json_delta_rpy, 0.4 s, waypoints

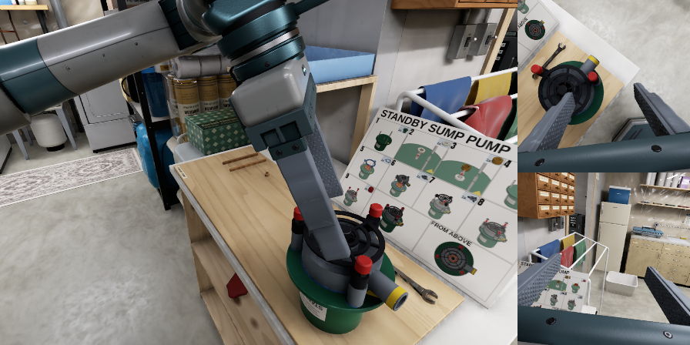R 519 -381 537, 98 19 -7, 19 -98 -3, 128. L 487 -131 302, 31 -28 -91, -67 -74 0, 90. Base. Camera 298 -293 491, 44 74 -50, 86 -52 -1

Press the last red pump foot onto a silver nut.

{"right": {"position": {"x": 0.1, "y": -0.5, "z": -0.2}, "rotation": {"roll": 0.0, "pitch": 0.1, "yaw": -0.1}}, "left": {"position": {"x": -68.3, "y": 16.6, "z": 16.6}, "rotation": {"roll": -7.1, "pitch": -7.3, "yaw": -2.4}}, "base": {"forward": 0.0, "left": -0.1, "turn_left": 0.0}}
